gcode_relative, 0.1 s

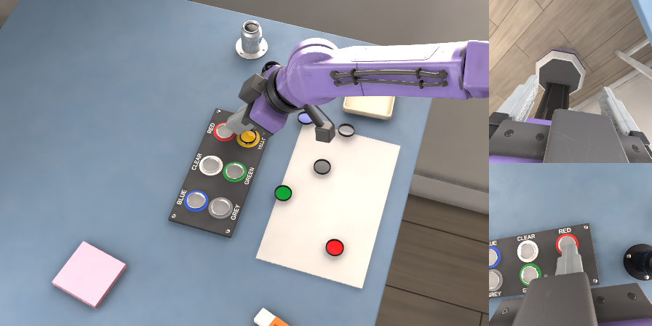R 614 -547 28, 44 -36 -83, -63 -77 0, 0. L 404 -42 171, 0 0 -100, 0 -100 0, 94. Camera 874 168 1077, -19 -51 -84, -93 37 -1

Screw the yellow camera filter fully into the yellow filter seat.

T1 G91 G1 X-3.5 Y1.0 Z2.7 A0.0 B0.0 C0.0 S0.2
T2 G91 G1 X0.1 Y0.2 Z0.0
